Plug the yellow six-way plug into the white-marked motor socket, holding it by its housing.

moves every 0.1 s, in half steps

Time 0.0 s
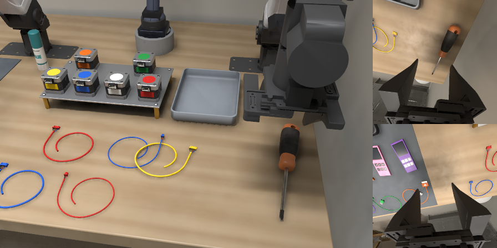C538 R386593390501600503599500483075 L532595366500600503599500483075

L500500500500500500460
L486502503497502500460
L463506505494506500460
L439512509492508500477
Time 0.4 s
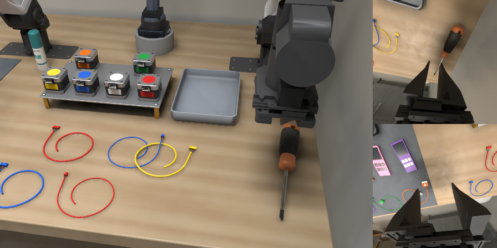C538 R386593390501600503599500483075 L528596366500600501598500481020

L421516511490512501500
L412522511489512500500
L408530509490512499500
L408538509490512499500
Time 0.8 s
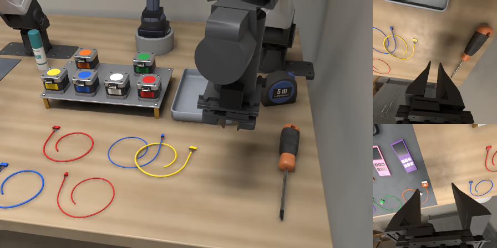C538 R386593390501600503599500483075 L512600368500600494596499473020

L414544509492512500500
L426552511492512500500
L443556511493510499500
L462552510493508499500
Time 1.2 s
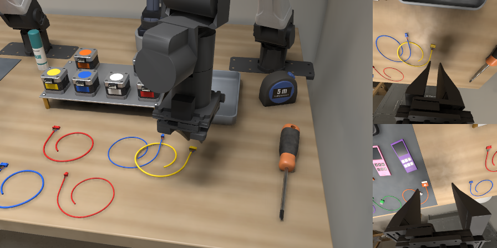C538 R386593390501600503599500483075 L499609369499599489594498466020

L477544505496508499500
L489532503497506500500
L496522501
L500516503
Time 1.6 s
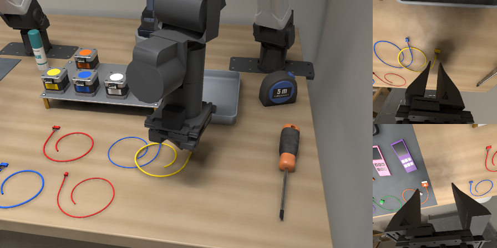C538 R386593390501600503599500483075 L496614370497599486593497464020

hold
hold
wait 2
L500506506500506500500
L501508510499508501500
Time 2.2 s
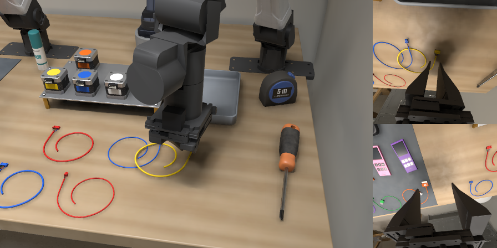C538 R386593390501600503599500483075 L496614370497599487593498463020

L501512513
L503512511
L500510508
L500506508
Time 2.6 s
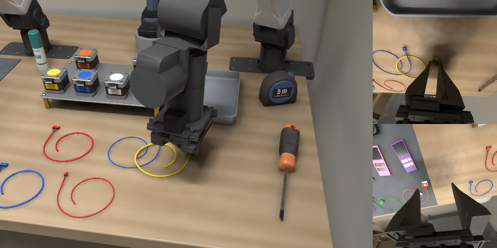C538 R386593390501600503599500483075 L497617372497599487592497461020

L500508508
L501510507
L501508507
hold
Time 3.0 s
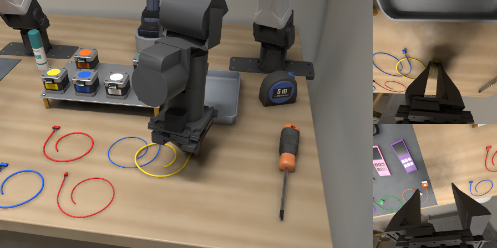C538 R386593390501600503599500483075 L497618373496599485592498461020

hold
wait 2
L504502499504500499500
L506498494506500497500
L500498497
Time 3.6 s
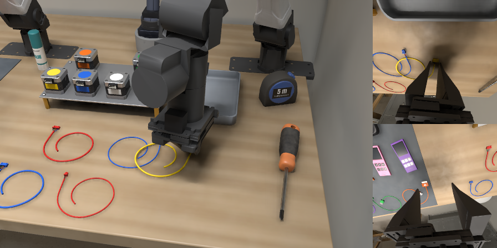C538 R386593390501600503599500483075 L498618373497599487592498461020

L496502504500500500500
L499506507
L501510507
hold
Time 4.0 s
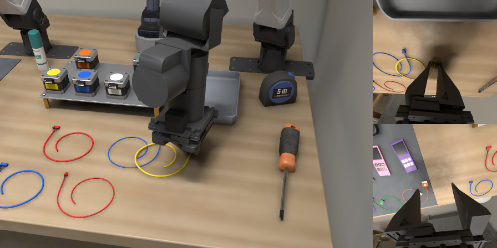C538 R386593390501600503599500483075 L497618373497599486592498461020

L503510509
hold
hold
hold
L503504503
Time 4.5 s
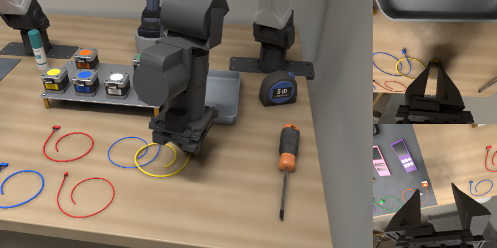C538 R386593390501600503599500483075 L498618373496599486592498461020

L504498499506500497500
L500498503
L497502506500502500500
L500506508
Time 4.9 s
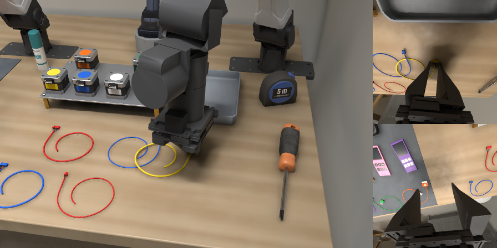C538 R386593390501600503599500483075 L498618373497599487592498460020

L501510510
hold
hold
L503510511
hold
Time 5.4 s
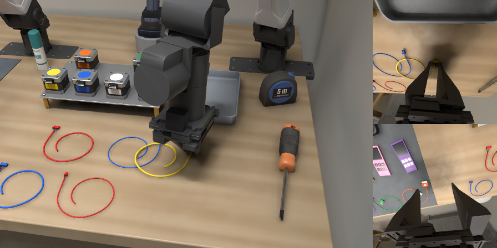C538 R386593390501600503599500483075 L498618373496599485592498460020

hold
L503510511506500497491
hold
L501510510
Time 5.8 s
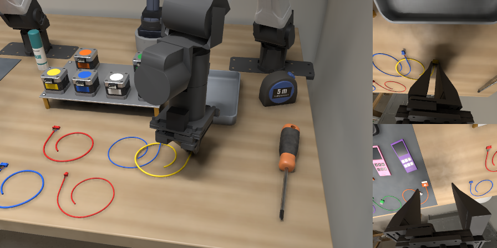C538 R386593390501600503599500483075 L498618373496599485592498461013

hold
hold
L501510510504500499497
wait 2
L504492527504498496500
L508470542504496496500
L510442555503494497500
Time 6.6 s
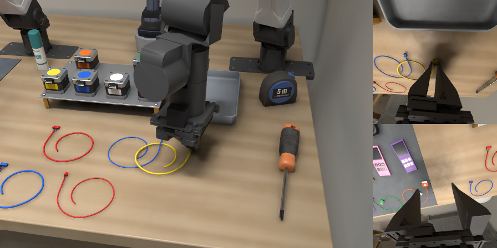C538 R386593390501600503599500483075 L498616377498599487592497462013

L507418550499492501500
L505406545496492501500
L504404544497492500500
L503404540499492499500
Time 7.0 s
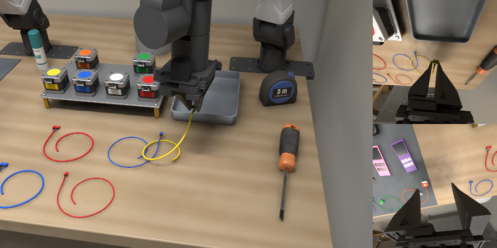C538 R386593390501600503599500483075 L500601385498599486594497466013

L501402535500490500500
L500406528500490500500
L498416521499492499500
L497436517499494499500
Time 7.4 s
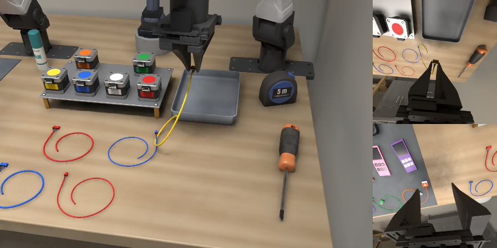C538 R386593390501600503599500483075 L500585391500599486596496471013

L497456511
L500474506500498500500
hold
hold
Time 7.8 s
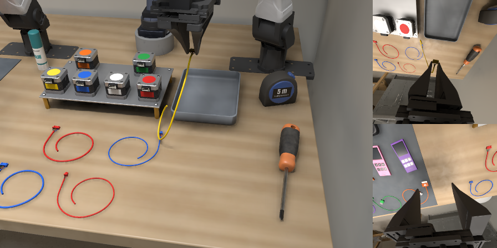C538 R386593390501600503599500483075 L499579392500599486596496473013

hold
hold
hold
L477488500499498499500
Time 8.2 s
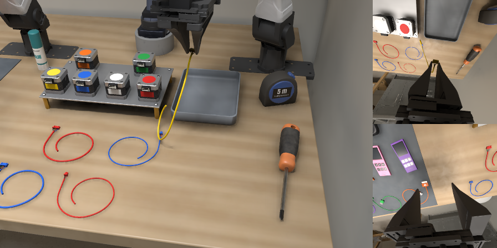C538 R386593390501600503599500483075 L499579392500599486596496473013

L455480500
L429482499494498500500
L417494501492498500500
L405508501492498500500
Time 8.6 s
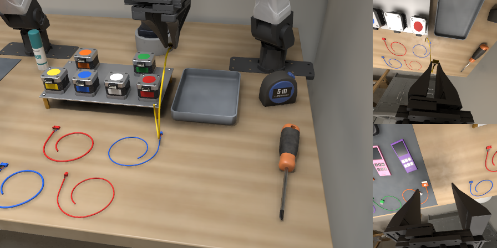C538 R386593390501600503599500483075 L488576392500599483596495474013

L402522501494498500500
L407536505501498499500
L415548511507498499500
L426562514507498499500
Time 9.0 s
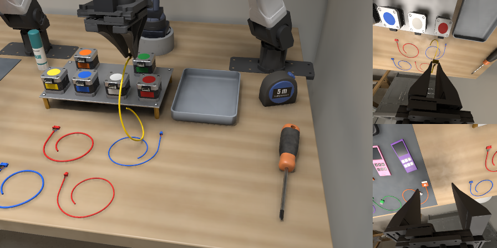C538 R386593390501600503599500483075 L471582393501599483597495475013

L438572517504496499500
L450572515
L465568515499498499500
L480552514
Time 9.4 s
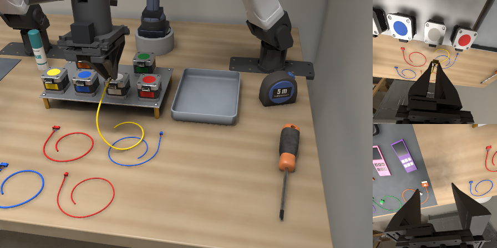C538 R386593390501600503599500483075 L462594396501599484597495477013

L489536511499500501500
L494522508
L497516506
hold
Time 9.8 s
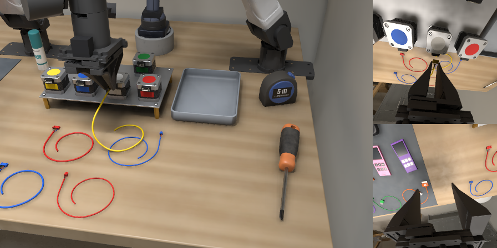C538 R386593390501600503599500483075 L460599398501599484597495477013

L497502503
hold
L499500501
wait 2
L497504497500496503500
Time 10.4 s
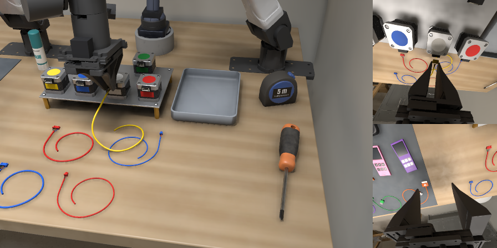C538 R386593390501600503599500483075 L460600397501599484597495477013

L496508496499494504500
L494510503499498504500
L496506510499500504500
L499502510
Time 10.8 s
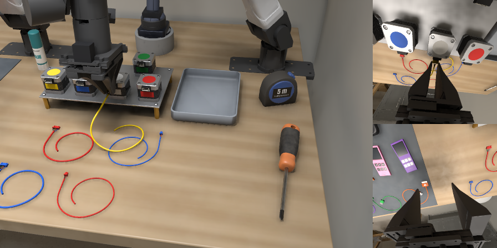C538 R386593390501600503599500483075 L459602398499599483598497478013

L498498513500500503500
L501498518504500501500
L504498524507502499500
L510500535513502496500
L514500548518504493500
L514500548
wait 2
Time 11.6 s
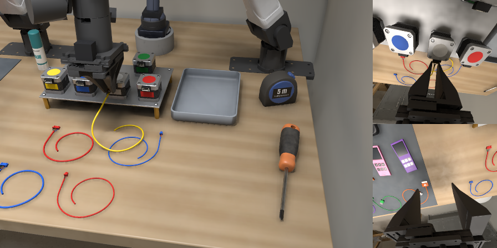C538 R386593390501600503599500483075 L460602400499599484598497479013

L514500548
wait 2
L506500517509502497500
L499500490500500500500
L499500487500498500500
L499500493
hold
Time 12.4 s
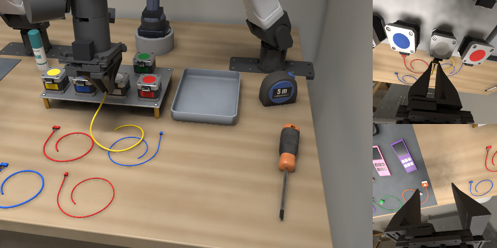C538 R386593390501600503599500483075 L459602398499598482598498479013

L503502500501500499500
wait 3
L503500500501500501500
L504498501
L504496504
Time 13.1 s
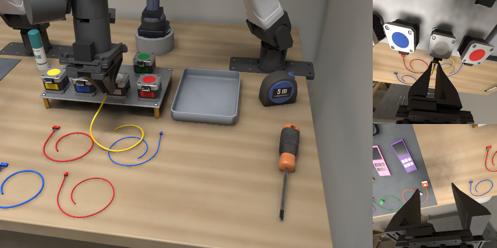C538 R386593390501600503599500483075 L459602398498599483598498479013

L504496504
L508494509503502500500
L511494520509502497500
L513496530513502496500
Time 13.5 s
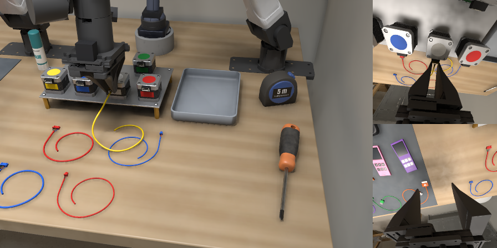C538 R386593390501600503599500483075 L460602399499599484598498478013

L517496540517502494500
L515496541
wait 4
L487486555520504506493
L461478569525506517493
